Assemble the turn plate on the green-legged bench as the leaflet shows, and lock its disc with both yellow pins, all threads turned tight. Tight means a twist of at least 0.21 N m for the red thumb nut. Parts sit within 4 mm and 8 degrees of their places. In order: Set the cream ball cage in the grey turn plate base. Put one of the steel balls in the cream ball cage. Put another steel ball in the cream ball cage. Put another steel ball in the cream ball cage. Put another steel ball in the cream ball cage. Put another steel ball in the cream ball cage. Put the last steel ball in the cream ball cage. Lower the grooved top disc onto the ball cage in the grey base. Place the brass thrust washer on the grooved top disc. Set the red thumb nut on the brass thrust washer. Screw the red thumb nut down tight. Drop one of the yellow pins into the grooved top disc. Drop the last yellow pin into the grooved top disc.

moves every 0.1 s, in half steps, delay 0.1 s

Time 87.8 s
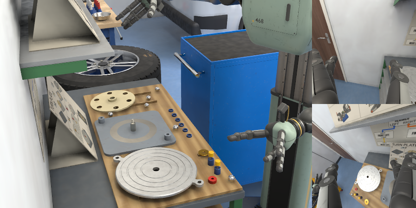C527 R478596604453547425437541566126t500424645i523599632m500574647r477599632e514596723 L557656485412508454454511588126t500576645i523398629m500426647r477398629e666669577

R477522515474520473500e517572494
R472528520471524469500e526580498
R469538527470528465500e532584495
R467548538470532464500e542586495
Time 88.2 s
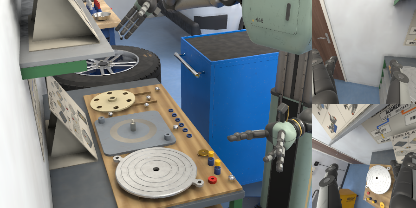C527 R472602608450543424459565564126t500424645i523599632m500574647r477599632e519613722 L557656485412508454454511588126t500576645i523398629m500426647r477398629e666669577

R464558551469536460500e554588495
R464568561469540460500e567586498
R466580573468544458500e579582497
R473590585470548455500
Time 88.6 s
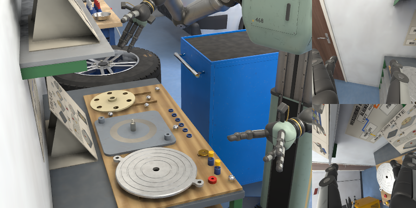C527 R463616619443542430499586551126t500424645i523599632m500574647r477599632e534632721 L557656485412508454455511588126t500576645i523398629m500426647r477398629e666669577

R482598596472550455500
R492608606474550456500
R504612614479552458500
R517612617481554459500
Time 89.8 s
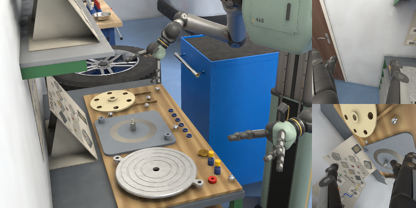C527 R479679689435574480575557467126t500424645i523599632m500574647r477599632e596650715 L557656485412508454454511588126t500576645i523398629m500426647r477398629e666669577

R540530545497520488500
R527518529499512494500
R515508513501506496500
R505502503
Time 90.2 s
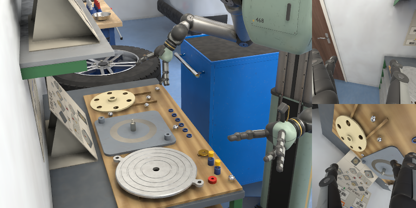C527 R487685698439578487574551456126t500424645i523599632m500574647r477599632e601648714 L558656485412508454454511588126t500576645i523398629m500426647r477398629e666669577

hold
hold
hold
hold
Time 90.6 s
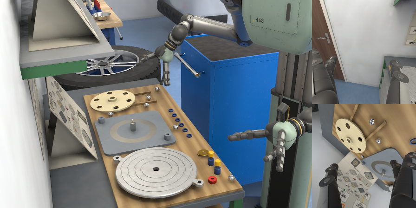C527 R487685698440579487574550456126t500424645i523599632m500574647r477599632e601648714 L558656485412508454454511588126t500576645i523398629m500426647r477398629e666669577

hold
R504496499
hold
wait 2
R502498500472538496500t500503500i500504497m500497500r500504497
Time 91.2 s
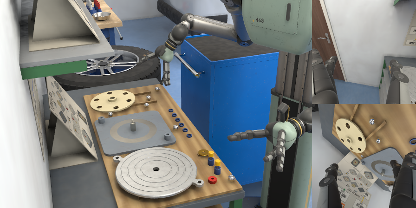C527 R487685698439579487575550456126t500424645i523599632m500574647r477599632e601648714 L558656485412508454454511588126t500576645i523398629m500426647r477398629e666669577

R502498500443574490500t500507500m500494500e500506492
R500498498434584488500t500510500m500491500e498498502
R500498500432586486500t500511500m500490500
R502498500432588486500t500510500m500489500e500500500
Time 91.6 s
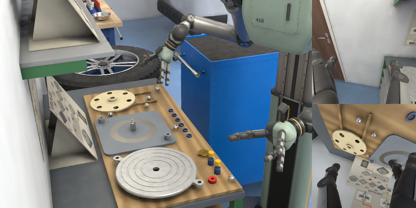C527 R487685697439578488542519411116t500432645i523602630m500566647r477602630e601649713 L558656485412508454454511588126t500576645i523398629m500426647r477398629e666669577

R502500500432588486500t500508500m500489500e503496503
R502500500432588486500t500506499m500489499
R502498502432586488500t500505499m500489499e501496506
R502498500432588488500t500506500m500496500
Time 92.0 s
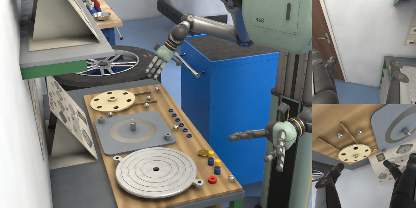C527 R487685697439579488486474404096t500441646i523603629m500555647r477603629e601649712 L558656485412508454454511588126t500576645i523398629m500426647r477398629e666669577

R502498500432586486500t500507500m500496500
R500498500432586486500t500508500m500496500e499494506
R502498500432586486500t500502500m500495500e504490509
R502498500432588486500t500510500i500497502m500478498r500497502
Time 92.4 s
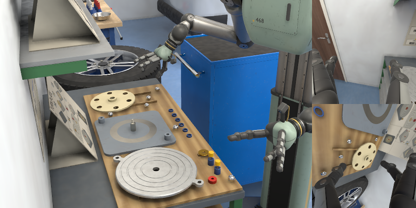C527 R487685697439579487429439465082t500448645i523603629m500547646r477603629e601649713 L557656485412508454454511588126t500576645i523398629m500426647r477398629e666669577

R502498500432588488500t500499499i500500499m500499500r500500499e502500500
R502500500434586488500t500502499i500501499r500501499
R502500500434586486500t500499500m500506501e498506492
R502498500432586486500t500503500m500505500e501494506
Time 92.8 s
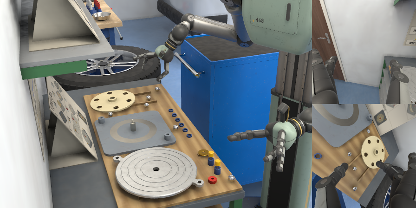C527 R487685697439578488426450545075t500450645i523602629m500542646r477602629e601650712 L558656485412508454454510588126t500576645i523398629m500426647r477398629e666669577

R498498500436584487500e500494510
R488504503461556490500
R475512505483530489500
R455522508495522487500e431496531
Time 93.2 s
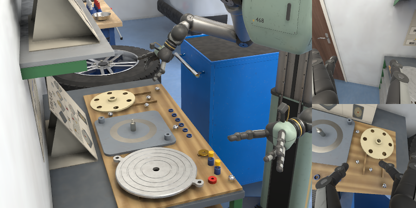C527 R485686698440580489458481589075t500452645i523603629m500545646r477603629e597649714 L558656485412508454454510588126t500576645i523398629m500426647r477398629e666669577

R439530509496526482500e406480549
R431536513496530480500e391478544
R430536515495530478500
R431534513495530478500
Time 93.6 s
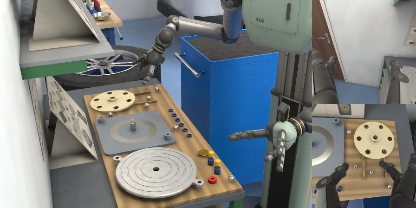C527 R474692700449586496472488595075t500453645i523603629m500545646r477603629e581647721 L557656485412508454454511588126t500576645i523398629m500426647r477398629e666669577

R432532515498532480500e381504480
R434532516498532480500e387528440
R432534515496530480500e388528424
R433536510495530478500e390506434
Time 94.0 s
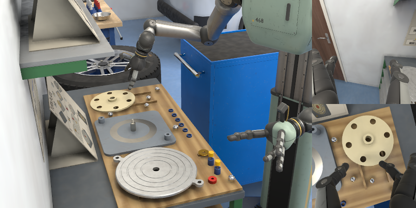C527 R457701704465593504497494600075t500453645i523603629m500545646r477603629e549650713 L557656485412508454454511588126t500576645i523398629m500426647r477398629e666669577

R433536512495530478500e392486445
R435532514496528480500e401478450
R441530513496528482500e414474451
R455524508497522486500e436476460
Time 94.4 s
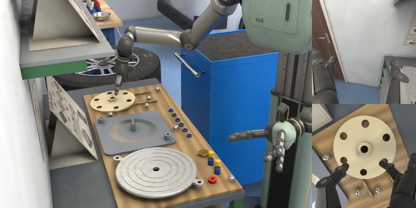C527 R442709707481598507517497598075t500453645i523603629m500545646r477603629e528645702 L557656485412508454454511588126t500576645i523398629m500426647r477398629e666669577

R471516506500516490500e460482474
R489508504e481494488
R500502502500502500500
R504498499
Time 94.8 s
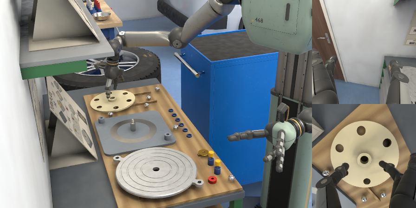C527 R436713709489599507527496596075t500453645i523603629m500545646r477603629e522643698 L557656485412508454454510588126t500576645i523398629m500426647r477398629e666669577

hold
hold
hold
R502520502t500503500m500496500
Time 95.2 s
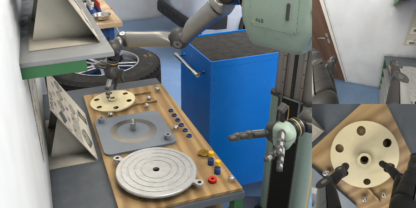C527 R436713708488599507527496596075t500453645i523603629m500545646r477603629e522643698 L557656485412508454454511588126t500576645i523398629m500426647r477398629e666669577

R503540503t500507500m500493500e509510496
R505544503t500510500m500489500
R504532499t500512500m500488500
R502514502t500512500m500488500
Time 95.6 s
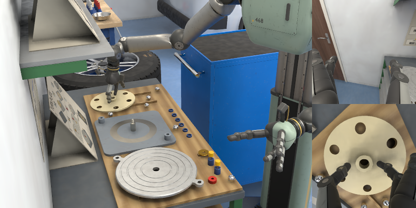C527 R437721709488599507527496596058t500461645i523603629m500536646r477603629e524644698 L557656485412508454454511588126t500576645i523398629m500426647r477398629e666669577

Rt500512500m500488500
R504502499t500512500m500488500
Rt500512500m500489500
Rt500505499i500499501m500492498r500499501
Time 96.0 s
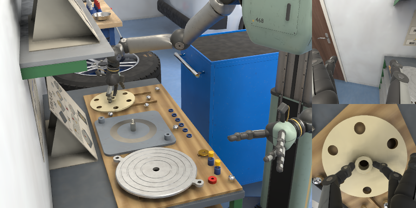C527 R436721709488599507527496596039t500471646i523603629m500528647r477603629e524644698 L558656485412508454454510588126t500576645i523398629m500426647r477398629e666669577

Rt500516494i500494505m500474490r500494505
Rt500526488m500459479
Rt500530487i500494505m500456476r500494505
Rt500531487i500494505m500455476r500494505
Ri500494505m500456477r500494505
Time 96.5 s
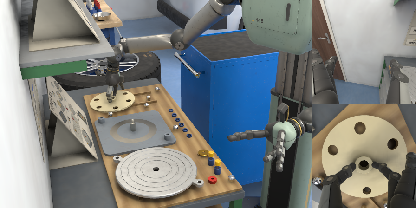C527 R436722709488599507527497596036t500472644i523597634m500526646r477597634e524644698 L557656485412508454454511588126t500576645i523398629m500426647r477398629e666669577

Ri500493505r500493505
R504498499i500493504r500493504
R504480499i500494504r500494504e502506491
R507460492t500528489i500493504m500459480r500493504e506516478
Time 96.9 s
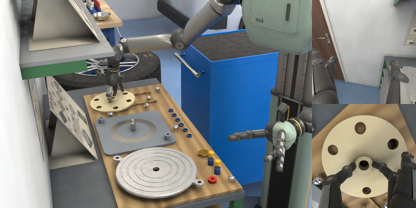C527 R437721709488599507527496596036t500472644i523589640m500526646r477589640e524645697 L557656485412508454454511588126t500576645i523398629m500426647r477398629e666669577

R514442468t500529489i500493504m500457479r500493504e516536450
R528438439500500502500t500530488i500495503m500456477r500495503e523554417
R540448418500500502500i500496502r500496502e527556398
R542462407500500502500i500497501r500497501e533550395
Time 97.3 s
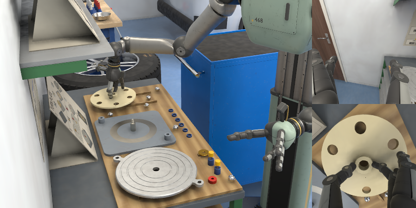C527 R440711700487599507527497596036t500472644i523583643m500526646r477583643e529655681 L557656485412508454454511588126t500576645i523398629m500426647r477398629e666669577

R542472401500500502500
R541478403500500502500
R541482403500500502500i500498501r500497501
R540486401498500502500e553524444
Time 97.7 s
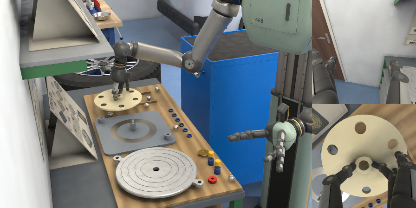C527 R449706679485599507526497596036t500472644i523580644m500526646r477580644e538662662 L557656485412508454454511588126t500576645i523398629m500426647r477398629e666669577

R542486399498500502500e557522453
R544486399498500502500e554518464
R543486403e548514475
R543488403498500502500e547514488
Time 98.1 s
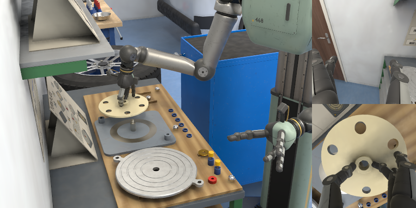C527 R457703657484598506527498596036t500472644i523578645m500526646r477578645e550667654 L557656485412508454454511588126t500576645i523398629m500426647r477398629e666669577

R540490408499500504500e539512500
R536494412e530508508
R529500433
R518506459500500502500
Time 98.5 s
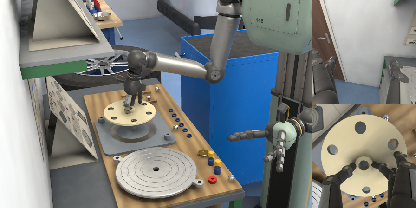C527 R465702637482598506527499596036t500472644i523578645m500526646r477578645e557669655 L557656485412508454454510588126t500576645i523398629m500426647r477398629e666669577

R508504480
R503500495498500500500
hold
hold
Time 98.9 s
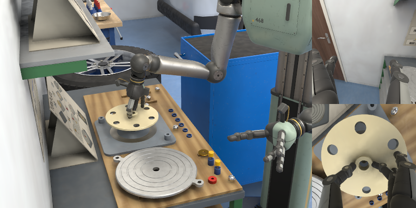C527 R467704633481598506527500596036t500472644i523578645m500526646r477578645e558669656 L557656485412508454454511588126t500576645i523398629m500426647r477398629e666669577

R502494502
hold
hold
hold
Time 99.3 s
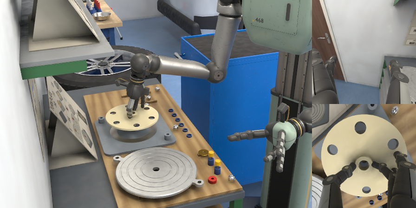C527 R467704634481598506527500596036t500472644i523578645m500526646r477578645e558669656 L557656485412508454454510588126t500576645i523398629m500426647r477398629e666669577

hold
hold
R502496502
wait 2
R502510502502498498500
R504524501501496496500
R504530499499496496500
R502532500
